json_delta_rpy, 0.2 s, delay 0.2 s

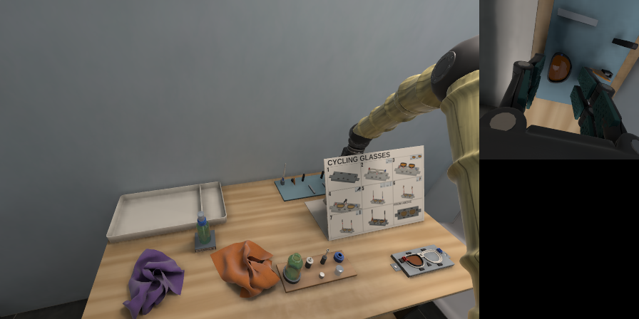R 885 -406 62, 0 -1 -100, 97 26 0, 48. Base. Camera 137 7 678, 81 7 -59, 9 -100 0

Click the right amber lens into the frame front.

{"arm": {"position": {"x": 1.2, "y": 0.7, "z": -17.6}}}
